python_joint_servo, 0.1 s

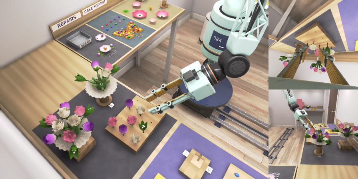R joints -16 48 112 74 -47 -24, 921 4 114, 60 -56 -58, 68 73 0, 53. Torso joints 150. Camera 1332 248 778, -49 -41 -77, -64 77 -1
arm.servo_j([-0.273, 0.829, 1.958, 1.290, -0.812, -0.423])
arm.gripper.move(0.053)
torso.move(0.150)

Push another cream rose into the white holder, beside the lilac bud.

arm.servo_j([-0.243, 0.863, 1.927, 1.253, -0.802, -0.413])
